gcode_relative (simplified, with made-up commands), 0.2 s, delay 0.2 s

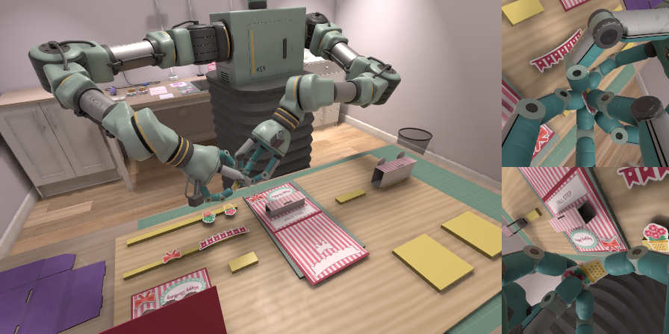R 409 -291 119, 4 70 -71, -89 -29 -35, 38, tips 0 -27 132, 25 14 132, -22 12 132. L 411 -280 131, -1 -71 -71, -5 -70 71, 2, tips 0 10 145, 6 -4 145, -8 -4 145. Base. Camera 850 -472 459, -76 37 -53, 47 88 -6

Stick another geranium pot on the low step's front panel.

T1 G91 G1 X-0.3 Y-7.3 Z7.2 A0.0 B0.0 C0.0 S47.6
T2 G91 G1 X0.0 Y0.0 Z0.0 A0.0 B0.0 C0.0 S0.0
